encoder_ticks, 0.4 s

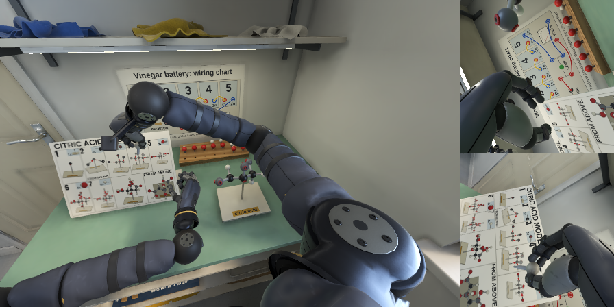R joints 79 33 -55 110 47 -88 28, 593 -103 315, 34 -14 -93, 84 50 23, 15, tips 15 31 125, 23 60 125, 6 61 125, -10 42 58, -21 41 53. L joints 70 1 -106 105 -29 -81 21, 505 -157 172, 99 14 -7, -15 97 -19, 33, tips 15 -23 124, 24 -71 125, 6 -71 125, -10 -40 66, -21 -39 60. Torso joints 710. Base. Head -42 38. Camera 115 -57 584, 58 -52 -62, -67 -74 0
2952,2425,1423,3297,2583,1043,2364,15,15,31,125,23,60,125,6,61,125,-10,42,58,-21,41,53,2843,2061,841,3244,1719,1121,2288,33,15,-23,124,24,-71,125,6,-71,125,-10,-40,66,-21,-39,60,710,0,0,2048,1571,2484

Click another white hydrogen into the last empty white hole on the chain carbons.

2900,2445,1386,3314,2508,1099,2359,0,15,37,123,24,58,125,6,56,123,-10,42,58,-21,41,53,2856,2024,885,3191,1765,1049,1947,34,15,-23,124,24,-71,125,6,-71,125,-10,-40,66,-21,-39,60,710,0,0,2048,1572,2484
